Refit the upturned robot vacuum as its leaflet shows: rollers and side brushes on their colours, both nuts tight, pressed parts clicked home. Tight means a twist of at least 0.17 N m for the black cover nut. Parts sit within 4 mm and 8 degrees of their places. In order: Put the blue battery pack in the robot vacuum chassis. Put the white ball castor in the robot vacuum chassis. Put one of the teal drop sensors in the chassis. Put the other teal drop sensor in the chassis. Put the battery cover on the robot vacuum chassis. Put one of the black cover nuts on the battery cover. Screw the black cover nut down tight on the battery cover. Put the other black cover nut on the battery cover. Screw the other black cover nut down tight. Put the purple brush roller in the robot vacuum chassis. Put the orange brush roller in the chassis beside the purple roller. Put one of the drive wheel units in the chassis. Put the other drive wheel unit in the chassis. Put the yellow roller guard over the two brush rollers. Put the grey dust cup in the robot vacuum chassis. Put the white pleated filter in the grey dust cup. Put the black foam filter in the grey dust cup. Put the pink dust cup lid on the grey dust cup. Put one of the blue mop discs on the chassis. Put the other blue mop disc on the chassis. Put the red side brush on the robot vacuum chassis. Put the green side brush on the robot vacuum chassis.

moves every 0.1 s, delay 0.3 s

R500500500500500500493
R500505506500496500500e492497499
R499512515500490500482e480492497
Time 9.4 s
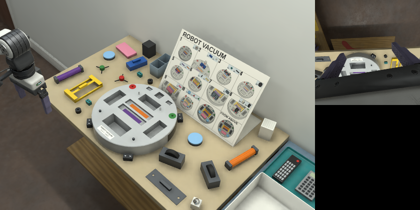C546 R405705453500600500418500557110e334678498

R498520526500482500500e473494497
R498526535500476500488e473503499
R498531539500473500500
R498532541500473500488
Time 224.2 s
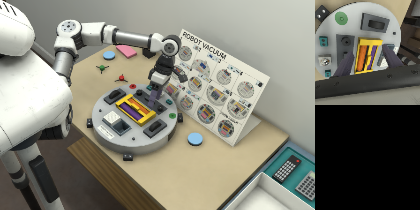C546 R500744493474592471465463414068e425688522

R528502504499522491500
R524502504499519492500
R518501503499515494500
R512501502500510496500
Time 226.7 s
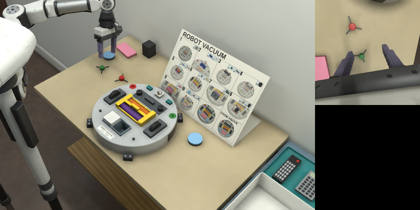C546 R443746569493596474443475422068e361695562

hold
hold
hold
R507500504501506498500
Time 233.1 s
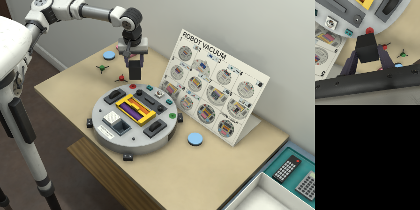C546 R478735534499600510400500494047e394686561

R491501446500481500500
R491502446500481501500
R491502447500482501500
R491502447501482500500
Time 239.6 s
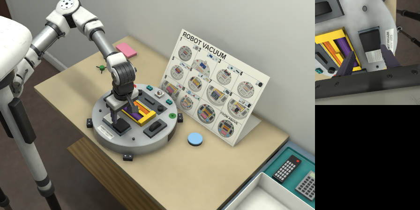C546 R469748482489599509428499430061e420679547

R498501556
R499501556500501499503e466510514
R499502555499501499500
R498503555499501499500
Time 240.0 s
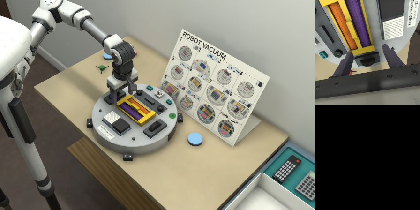C546 R467747505491599507427499432070e402680557

R498504556500501499500
R498505555500501499503
R498507555499502499500
R499508555499502498500
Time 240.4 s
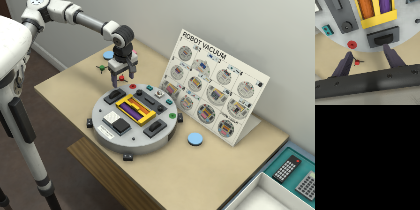C546 R466748529493600506426498433073e388684562

R499509555
R498509554499501499500
R498510555499501499500
R498510554500501498500
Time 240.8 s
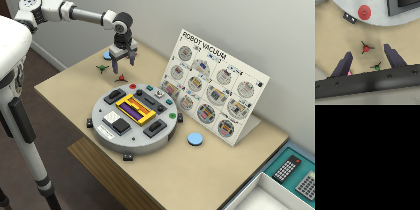C546 R465751553495600504424499435076e379688564

R499510554500501498500
R499510555500502499500
R499510554499502499500
R499510553
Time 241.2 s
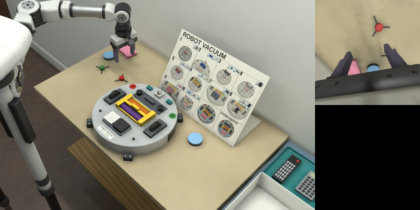C546 R464755577497600502423499436076e377693564

R499511549500501498500
R500514543
R500515530
R501516515
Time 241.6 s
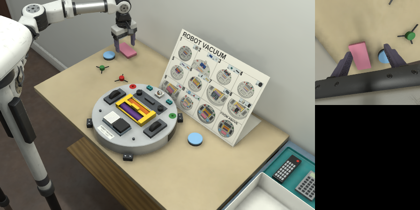C546 R463760600498600500422499438076e381697565

R501511505
hold
R500500500500500500500
hold
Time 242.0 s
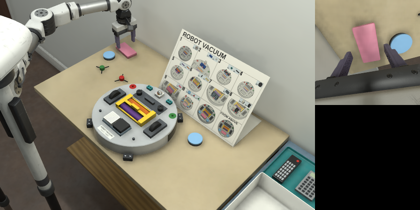C546 R462766614500600500421500438076e387702564

R501500500
hold
R500505499
R499510497
R499514498
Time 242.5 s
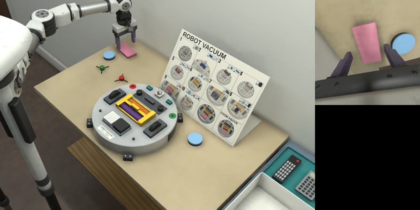C546 R462767614500600500421500439076e387702564

R499515499500500499500
R500513499
R500510500
R500506500
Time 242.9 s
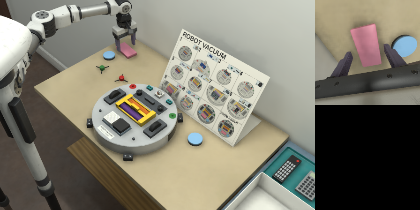C546 R462771613500600500421500438076e387704564

R500502500
hold
R500499500500500500468
hold
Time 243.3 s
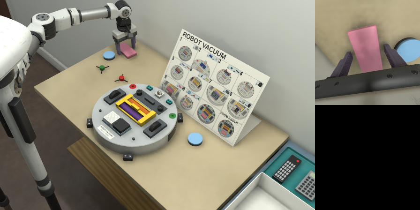C546 R462776613500600500421501439076e386707564

R500500500
hold
hold
hold
R500499500
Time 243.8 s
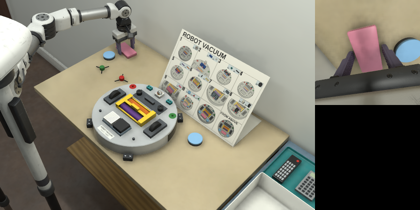C546 R462776613500600500421501439059e386706564

R500491498
R500479496
R500474482
R500476464500499501500
R499480454
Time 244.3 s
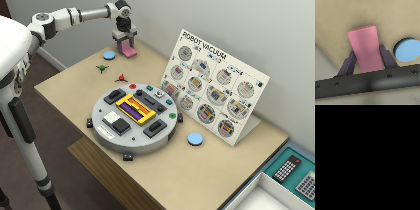C546 R462774613500600500421501439055e386706564

R500483450499499500500
R500485449499498500500
R499486449
R499486448499499501500e491491499
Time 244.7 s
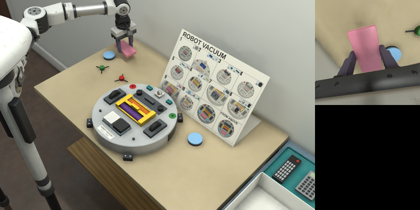C546 R462764600500600501422501438055e379699565

R500485448500499501500e496492499
R500485449500498501500
R500486449
R500488448
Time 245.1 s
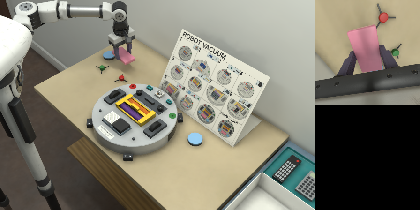C546 R462757578500600501423501436055e373694565

R500489447500499501500
R500491447500498501500
R500493447
R500495447499499500500
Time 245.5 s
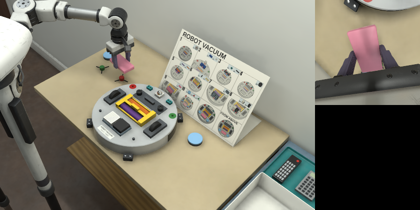C546 R463751556499600502424501435055e374690564

R500496447500499500500
R500498447500498500500
R500500447
R499500447500499501500
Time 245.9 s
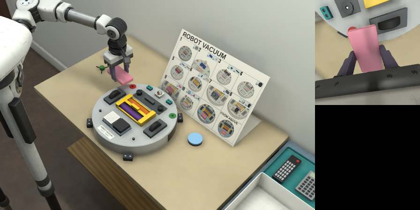C546 R463748533498600502425500433055e379686563

R500500447500499501500
R500500447500499500500
R500501448500499500500
R499503453500499500500e536498485
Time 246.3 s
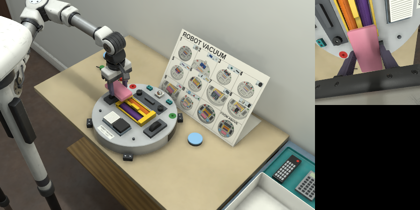C546 R463747510498600503427500432055e391682560

R500507460499499500500e532503486
R500512473499499500500
R500514486
R500510495
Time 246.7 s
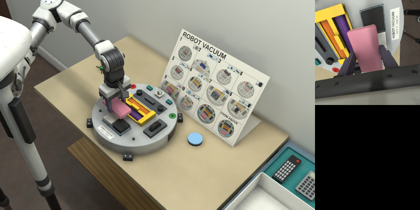C546 R463748488497600504428501430055e407680555

R500504499
hold
hold
R500501500
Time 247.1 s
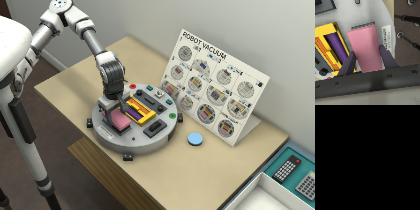C546 R463753481497600503429500430055e414682552

R500503500500500501500
R500504500
R500504500
R499504500
R499503501
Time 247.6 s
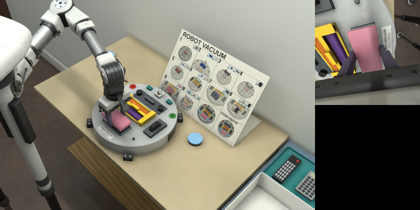C546 R463754481496600503429500430055e414682552

R498503502
R498505501501500501500
R499506501500499501500
R499507501499500500500
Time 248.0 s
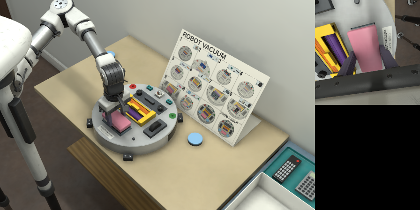C546 R463755481497600503429500430055e414683552

R499508500498500499500
R499510500498500500500
R500506500
R500506500
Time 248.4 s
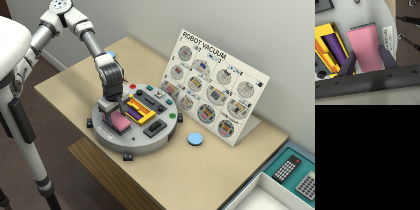C546 R463756481499600502429501430055e413683553

R501509500
R500511500
R501501500500500500500
R501500500499500500500
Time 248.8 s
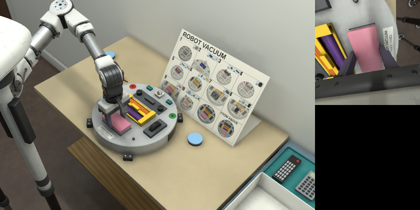C546 R463758481499600501429500430055e413685553

hold
hold
hold
hold
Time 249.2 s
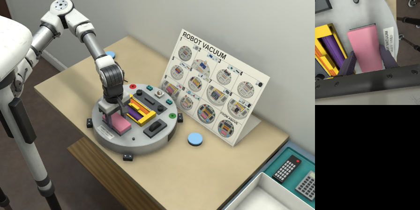C546 R463758481499600501429500430055e413685553

hold
R500500500499500500510
R500500500499500500506
hold
hold
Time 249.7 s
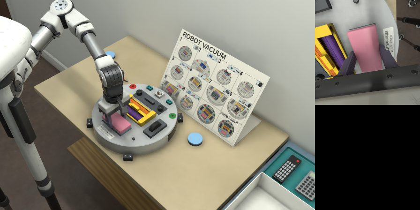C546 R463758481499600501429500430055e413685553

R500498500
R500487500
R499476503500500500503
R497476519
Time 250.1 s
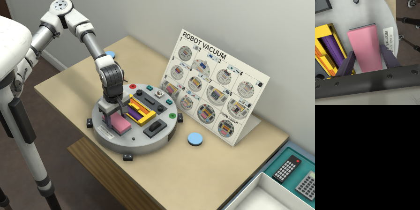C546 R463758481499600500429499430061e413685553

R494483537500500500507
R492491549
R492498552500500500504
R492501554
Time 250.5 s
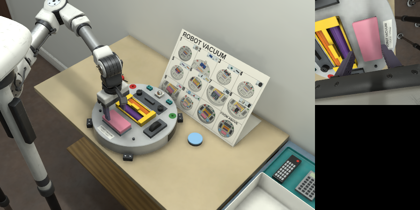C546 R462749486499600500429500430068e408681555

R491502554500500500503
R491502554
R492503554
R492505554
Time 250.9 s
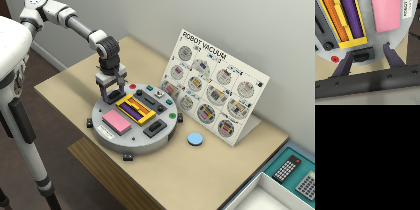C546 R458748509500600500429499430075e388683561

R492506553501499500503
R492507553
R492508553
R491509553500500500500
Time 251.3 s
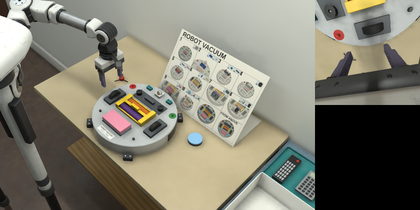C546 R454750532500600499429499430078e372686563

R491510553
R492510553
R493510552
R492510552
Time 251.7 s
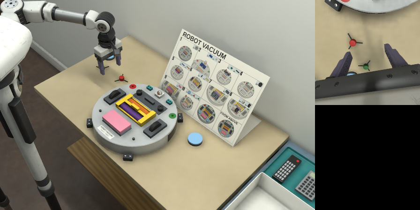C546 R450753555500600499429499429078e362690563

R492510553
R492510553
R492511551
R493512546
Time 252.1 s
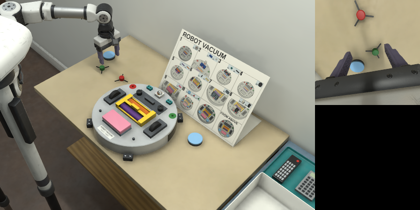C546 R446758578500600499429499429078e358694563

R494514538
R497516525
R499515512
R500509504
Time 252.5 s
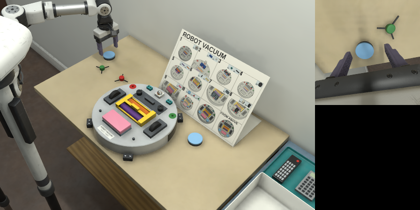C546 R443763599500600499429499429078e360697564

hold
hold
hold
hold
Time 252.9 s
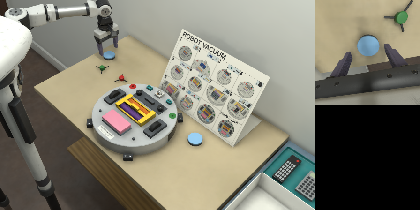C546 R442768604500600499429499429078e361701565

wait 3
R499509499500496499500
R499517498500493499500
R499519498500495500500
R501515499
R501509499
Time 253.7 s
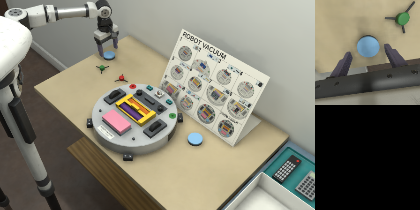C546 R442771603501600500432500427078e361701565

R500503500
hold
R500499500500500500468
R500500500
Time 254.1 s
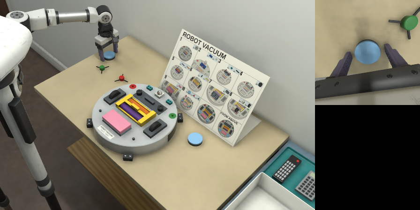C546 R442776603500600500434500425078e361704565

hold
hold
hold
hold
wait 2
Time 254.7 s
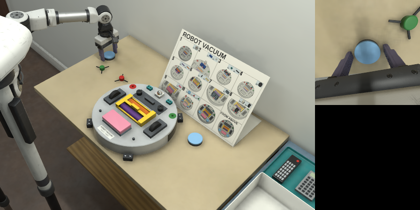C546 R442776603500600500434500425065e361704565

R500497500e498502500
R500487500
R500477497
R500470484
R500472468500501500500
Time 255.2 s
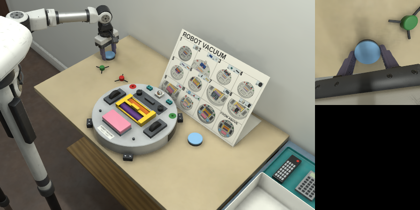C546 R442776603501600500434500425057e361705565

R501478456
R501486450
R501489448499501500500
R501489447
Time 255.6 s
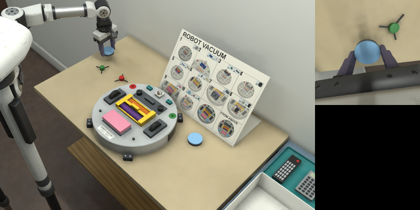C546 R442764596501600500434501425057e358699564

R501489447499501500500
R500489447
R501488447499501500500e502495500
R501489448
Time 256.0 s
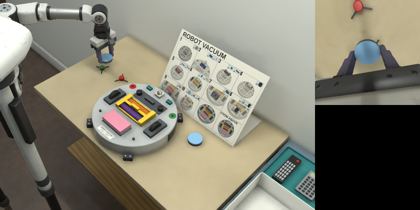C546 R443758574501600500433501426057e353694563

R501489448499501501500
R501490447499502501500
R501490447
R501491447500501500500
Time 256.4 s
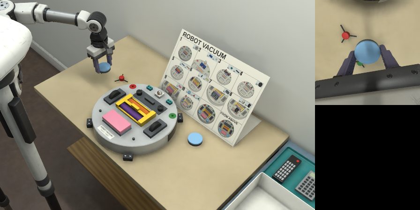C546 R443753552501600500432501427057e353691562

R501492447
R501494447499501500500
R501496447
R501501449499501500500
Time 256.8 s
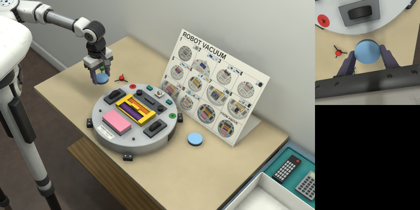C546 R444749529500600500430500428057e360686563

R501512459
R501522472500501500500
R501523485
R500518495
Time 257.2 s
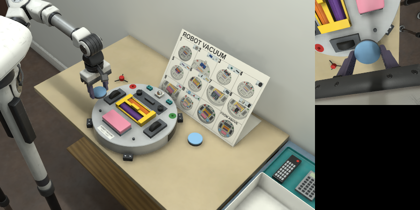C546 R445747506500600500430500429057e374682562

R500510499
hold
hold
R500500500
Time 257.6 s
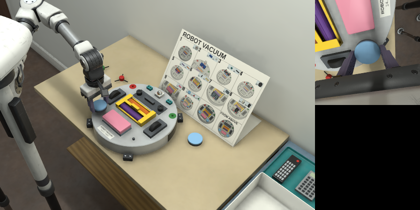C546 R445756498500600500429500430057e383684562

hold
R500502500
R500503501
R501504501
R501504501
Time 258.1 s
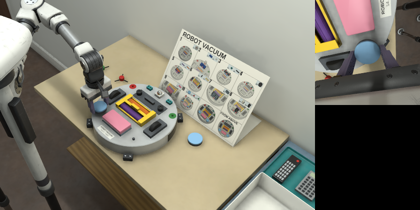C546 R445757498500600500429500430057e383685563

R500505500
R500505500
R500507500
R500509500
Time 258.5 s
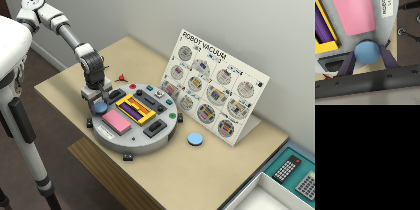C546 R445759499500600500429500430057e383685563

R500512500
R500500500
hold
hold
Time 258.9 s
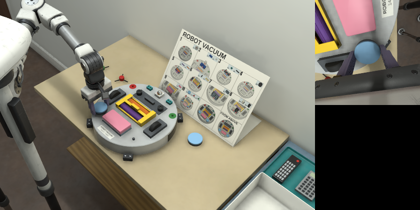C546 R445759499500600500429500430057e384686563

hold
R500500500
hold
hold
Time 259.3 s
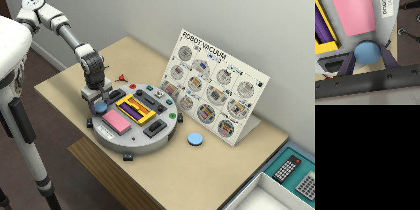C546 R445759499500600500429500430057e384686563

R500498500
hold
R500499500
hold
hold
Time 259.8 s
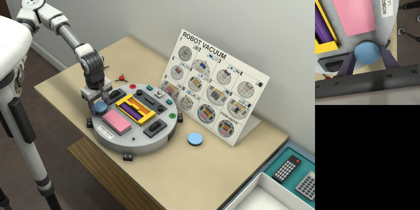C546 R445759499500600500429500430057e384685563

R500499500
R500498500
hold
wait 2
R500488500
